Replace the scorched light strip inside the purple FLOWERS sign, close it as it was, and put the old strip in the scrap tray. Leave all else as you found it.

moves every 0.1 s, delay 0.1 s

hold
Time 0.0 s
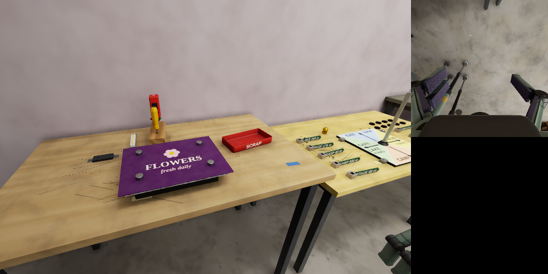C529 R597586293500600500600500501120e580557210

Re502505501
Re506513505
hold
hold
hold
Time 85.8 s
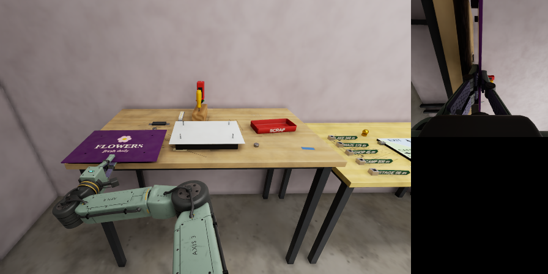C529 R408609405505496600500400496004e494593334

R501510500499500500500
R501503500
hold
R500500500
R500499500500501500500
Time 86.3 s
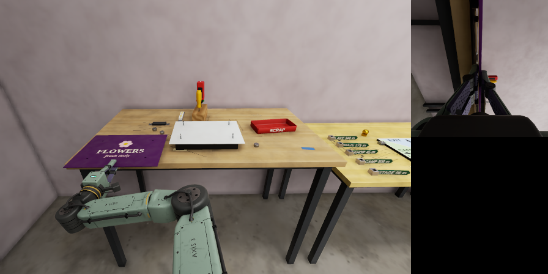C529 R408614404504498600500400498004e493596333

hold
hold
R500501500499500500512
hold
R500500500
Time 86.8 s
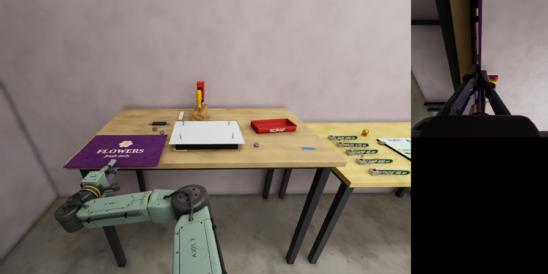C529 R408614405505499600500400499007e493596333

hold
R500500498
R500500489
R501500479
R502500472e503500500
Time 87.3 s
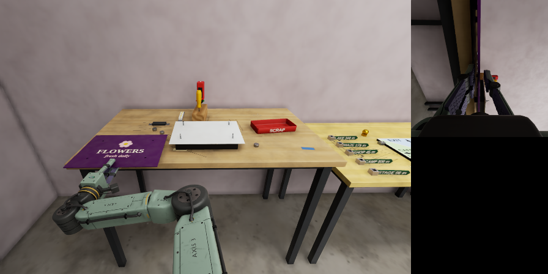C529 R408613402505499600500400499018e493596333

R505499472e505497501
R516497481
R528495491
R542491498
R549489499e549491498
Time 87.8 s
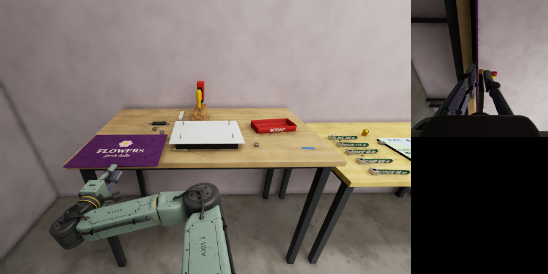C529 R416612391505499600500400499018e500595334

R554488500e554487495
R553489500500500500500e552486492
R554490500
R555490502
R553491507e549487481
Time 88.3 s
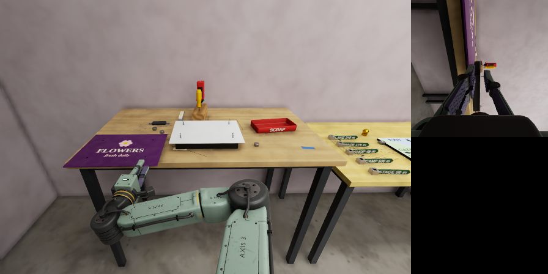C529 R445605391504500600500400500018e528589330

R553494512
R551497519
R550499524500501500500e538493476
R548501526e533490478
R547502526
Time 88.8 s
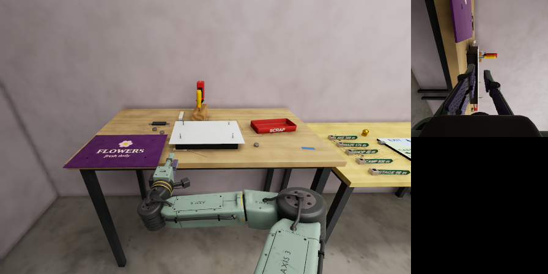C529 R472604400505500600500400500018e552585318

R546503526
R547501527e524495478
R545501525e519494481
R542501523e515494484
R531500517e511496488
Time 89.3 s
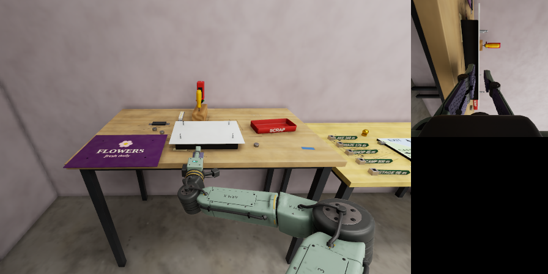C529 R497605413505500600500400500018e566581307

R521500511500501500500
R510501506
hold
hold
hold
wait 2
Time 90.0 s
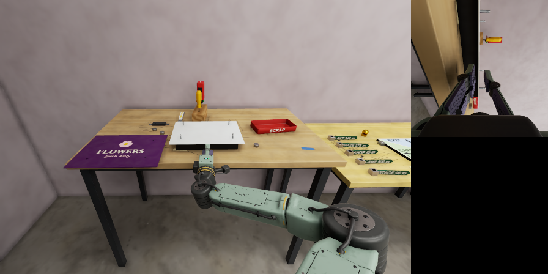C529 R504605418506500600500400500018e569581303

R500501500
hold
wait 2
R500500508
R500500515
R499500519
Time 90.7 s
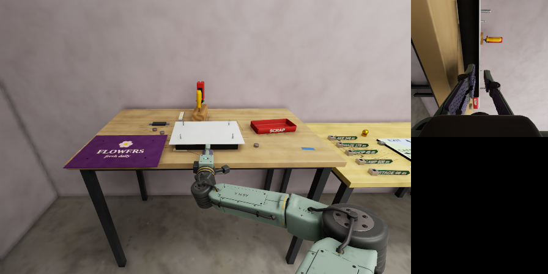C529 R504606419506499600500400499018e569581304

R499500518
R500500518
R499500518e492498508
R500500516
R500500513
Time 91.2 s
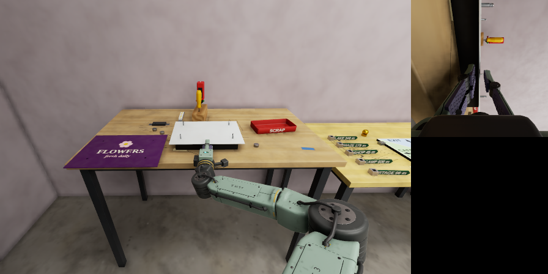C529 R504606429506500600500400500018e564582308

R500500507
hold
hold
R500500501500500500482
hold
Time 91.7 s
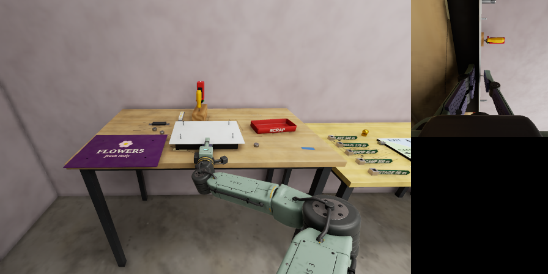C529 R504605432506500600500400500018e563582310

hold
R500499500500500500500
hold
hold
hold
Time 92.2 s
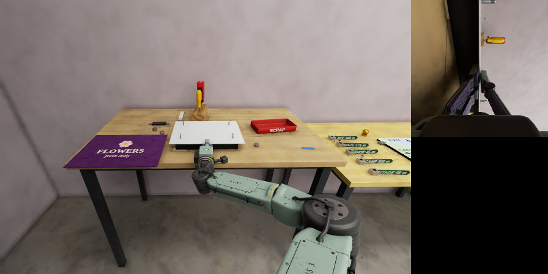C529 R504605432506500600500400500003e563582310

hold
hold
hold
R500496500502500500500
R500492500503500500500
R500486500503500500500
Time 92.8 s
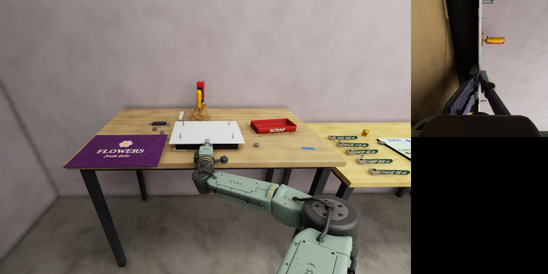C529 R504605432506499600500400499003e563582310

R500481500
R500479500
R500479500503500500500e500487499
R500481500e500488499
R500485500e501494499
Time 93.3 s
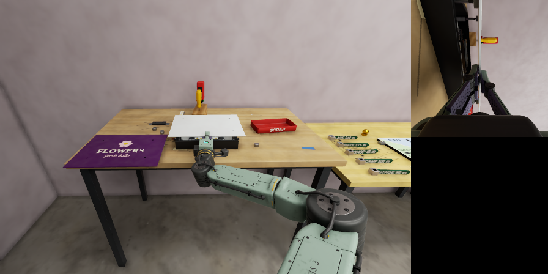C529 R504595432506497600500400497003e563577309

R500490500
hold
hold
hold
hold
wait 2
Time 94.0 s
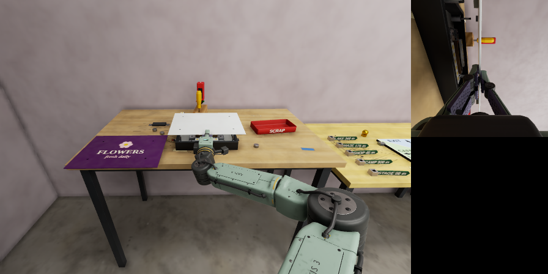C529 R504594432506497600500400497003e563576309

R501498499
hold
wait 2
R489499496
R478499491
R464499486e486499512
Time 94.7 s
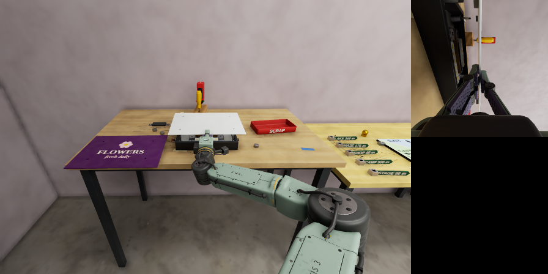C529 R503594432506497600500400497003e563576309

R456499483
R450499481
R449498480e475502519
R448499479
R449499479
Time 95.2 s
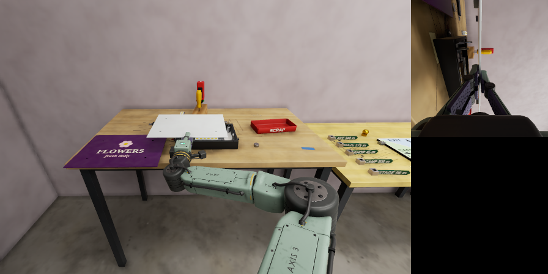C529 R480593423507497600500400497003e553575317

R450500480501499500500e469503518
R450499480e465500518
R450498480
R451499480
R450500480e460504514
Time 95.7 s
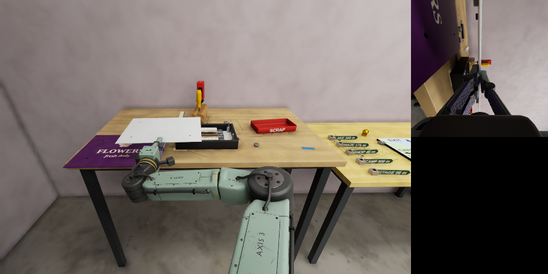C529 R454592412506497600500400497003e535576327

R449499480e459501512
R449498480501498500500e457502510
R449498480e454505508
R450500480e455505505
R453501481e455505503
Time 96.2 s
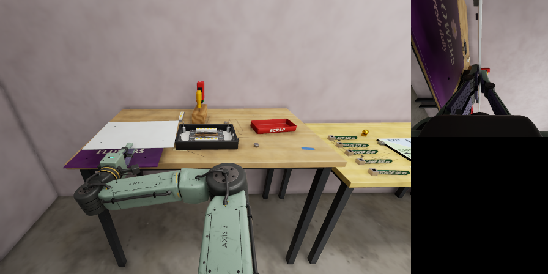C529 R427593402506497600500400497003e512579334

R461502484e463505501
R471506487e470507500
R485522494e482514499
R494532498e490518499
R499533500e495518499
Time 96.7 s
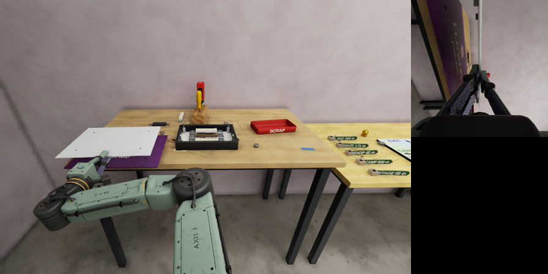C529 R408598395505497600500400497003e494584334

R500529499e495515499
R501519500499500500500
R501511500498500500500
R500503500
R500502500
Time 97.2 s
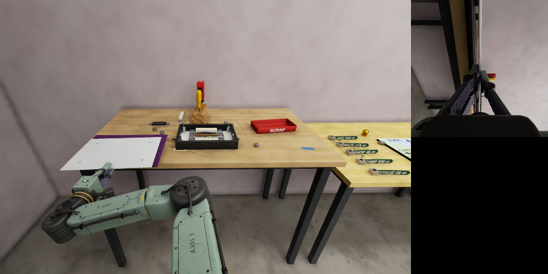C529 R408610394505499600500400499003e493590334

hold
hold
hold
hold
R500500500499501500512
hold
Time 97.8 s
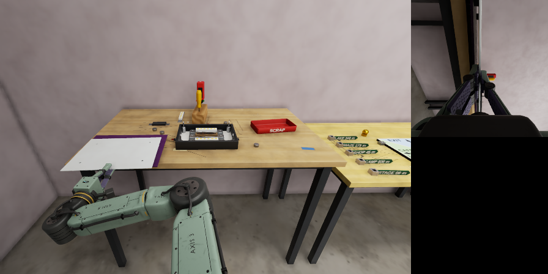C529 R408611395505499600500400499003e493590334

hold
hold
hold
hold
R500500493
R501500482500499500500
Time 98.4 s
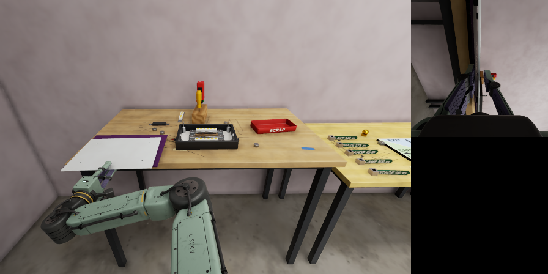C529 R408611395506499600500400499018e493590334

R501499474499499500500
R501498473e499499500
R501493478496500500500e498495500
R500483487491500500500e502488501
R503472494485502501500
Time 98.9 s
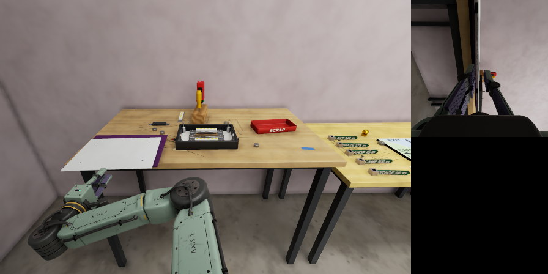C529 R408610383504502600500400502018e494590334

R506467497481504503500
R513471498480508507522
R522481498482514512500
R529490498484519515500
R532495498485521517500
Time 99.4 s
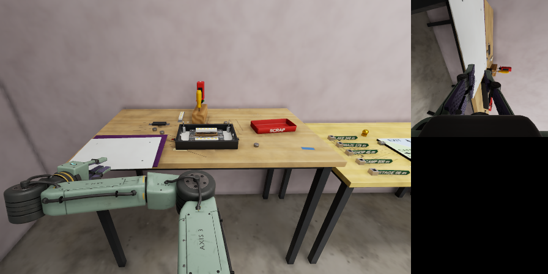C529 R414596381513534593513406533023e495585335

R534495498486523518500e516438498
R535492498486524517500e518443495
R533495497485523517500e518466495
R533496498484523518500e521479496
R533495498484522518500e523485496
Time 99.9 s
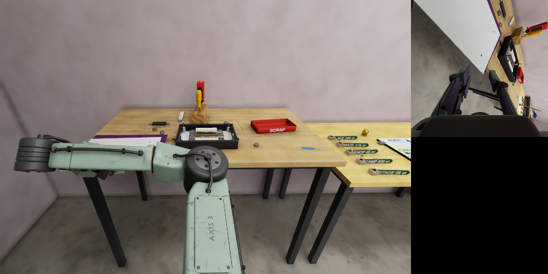C529 R432593379531564570556428541040e502565333

R534495498484523518500e526483494
R534495497485523518500e529478491
R533494497485523518500e531475488
R532494497485522518500e533477486
R532494497484522518500e531488489
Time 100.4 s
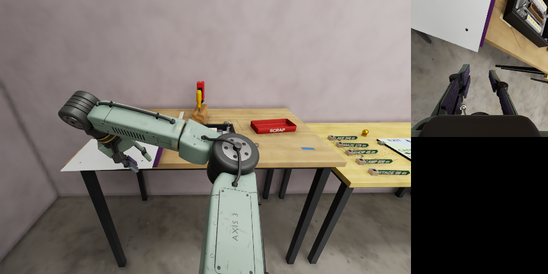C529 R449590378528589537589462525040e516555329

R531494497485522518500e531493489
R529495498486521517500e529499490
R525495498488518514500
R519496499490513511500
R511498499494507506500
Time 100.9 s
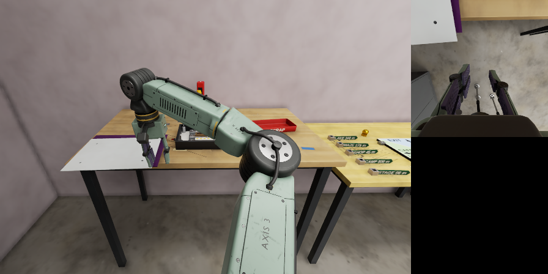C529 R465587377505600506600495494040e532552323

R504500499498503502500
hold
hold
hold
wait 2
R500501501
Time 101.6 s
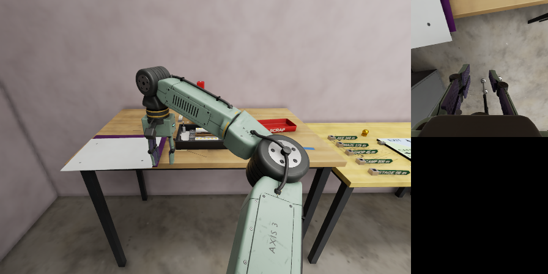C529 R468586376500600500599500487040e535554323

hold
hold
hold
R500497500e500496500
R500491500e500490500
R500483500e500482500
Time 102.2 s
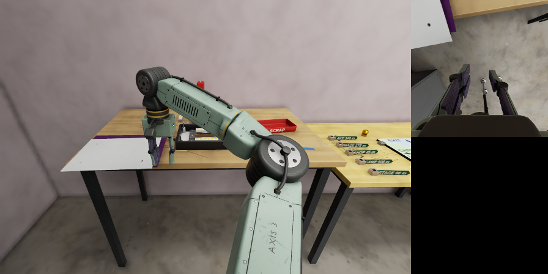C529 R468587377500600500599500487040e535555323

R500479499e500479500
R500481500e500480500
R500489500e500488500
hold
hold
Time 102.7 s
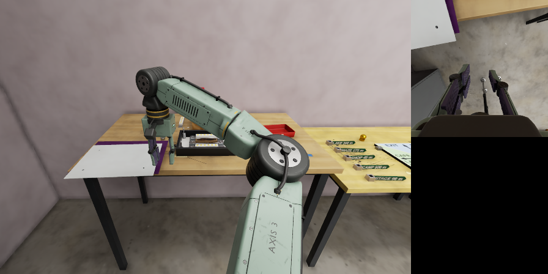C529 R468587376500600500599500487040e535554323

hold
hold
hold
B502500500
B507501500
B514503500
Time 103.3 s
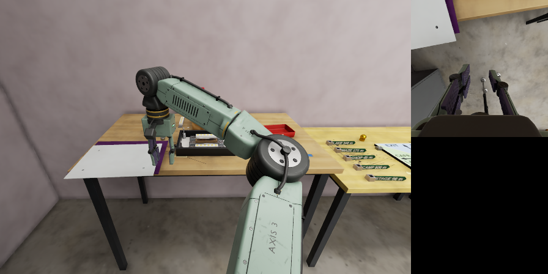C529 R468586377500600500599500487040e535554323

B522504500
B530506500
B538507500
B544508500
B551509500
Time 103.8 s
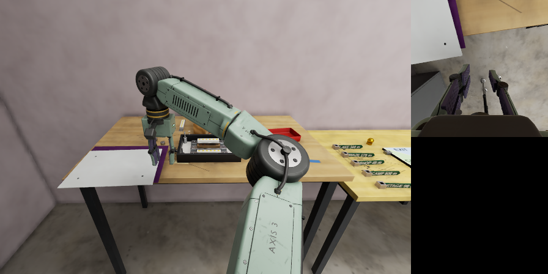C529 R468586377500600500599500487040e535554321

B556511499
B560511499
B564512500
B568513500
B570513500
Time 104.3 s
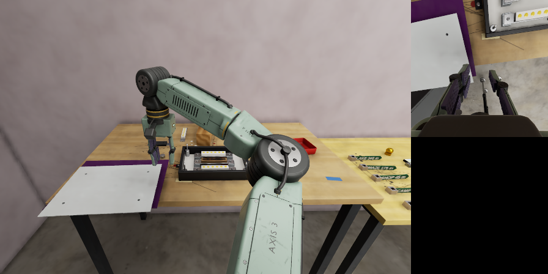C529 R468586377500600500599500487040e535554319

B571513499
B571513499
B571513499
B571513500
B568513500
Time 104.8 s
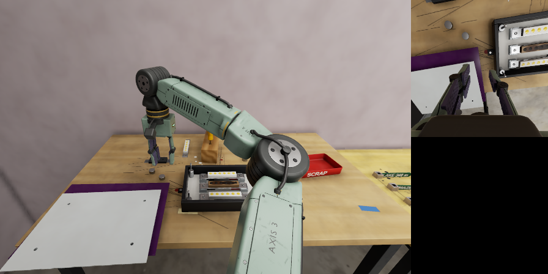C529 R468586376500600500599500487040e536554319

B564512500
B561512500
B557511500
R500500500 B551509500
B544508500
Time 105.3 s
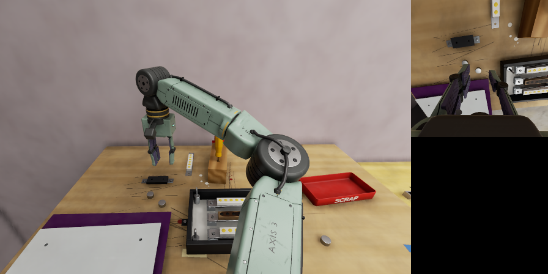C529 R468587376500600500599500487040e535554320

B537507499
B530506499
B523504500
B516503500
hold
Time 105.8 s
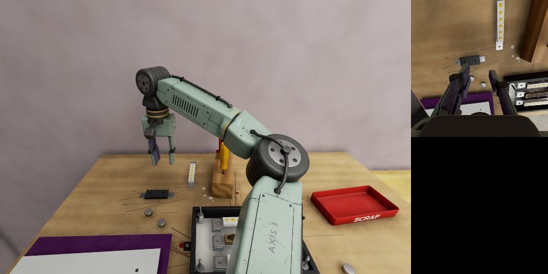C529 R468586376500600500599500487040e535554322

hold
hold
hold
hold
hold
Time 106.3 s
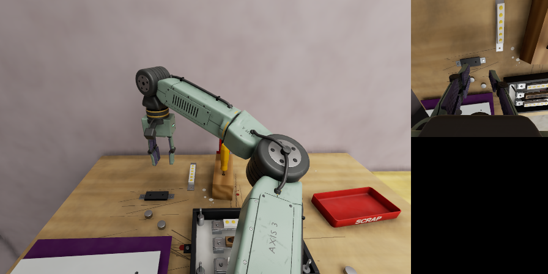C529 R468586376500600500599500487040e535554323

hold
R508501508502499496460
R518503517503499492500
R528504527505498488500
R535505533507498485500
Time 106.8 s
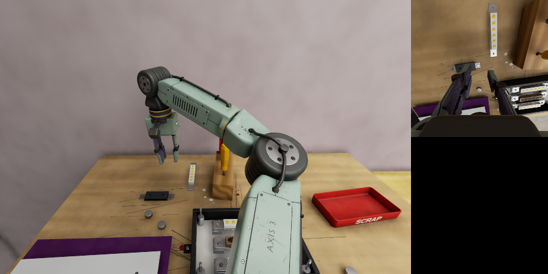C529 R473587381508600503599493488031e534553323

R539505537508498482500e492490499
R540504538508497481500e491491500
R540504538508497482500e492495501
R537504535508497484500e494497501
R528503527506498487500
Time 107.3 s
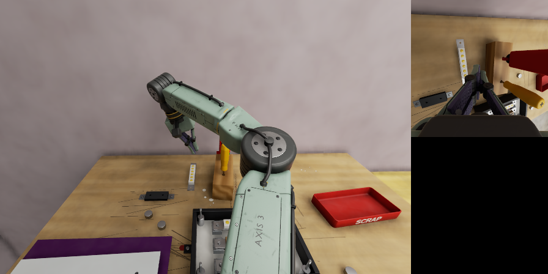C529 R493590400537591516593464490000e530550323

R519501518505499491500
R509501509503499495500
R503501503
hold
hold
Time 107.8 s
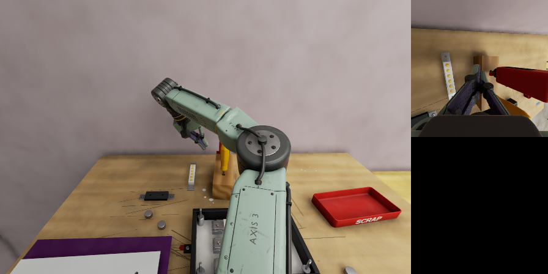C529 R500590407547586522588454489000e528550324

R500500500
hold
hold
R500500499
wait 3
R507509498
R514519496
